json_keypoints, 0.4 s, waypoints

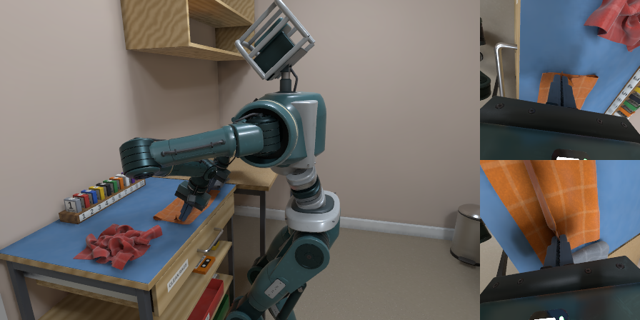R 393 -149 826, 47 0 -88, 88 2 47, 3. L 363 132 828, 46 1 -89, 89 4 46, 2. Base. Camera -139 973 1303, 31 -91 -27, -95 -31 -2
{"right": {"points": [337.2, -149.9, 932.3, 383.1, -149.7, 820.8, 403.7, -149.1, 831.7]}, "left": {"points": [308.2, 129.9, 934.6, 372.8, 132.1, 832.9, 353.4, 131.2, 822.9]}, "base": [0.0, 0.0, 0.000]}

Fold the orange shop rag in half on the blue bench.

{"right": {"points": [337.0, -149.8, 931.2, 376.3, -149.8, 816.2, 410.1, -148.8, 834.1]}, "left": {"points": [308.6, 130.3, 933.7, 379.6, 132.6, 835.2, 346.8, 131.2, 818.4]}, "base": [0.1, 0.0, 0.001]}
